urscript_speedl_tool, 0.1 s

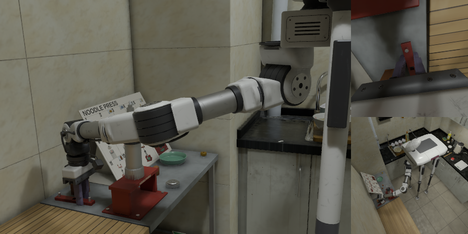R -311 488 990, -1 100 0, -34 0 -94, 21. Base. Camera 501, -1 23 97, 100 4 0

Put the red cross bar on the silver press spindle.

speedl(in_tool([-0.002, 0.001, -0.090, 0.00, 0.00, 0.00]), a=5)
rq_move(228)
set_base([0.000, 0.000, 0.00])
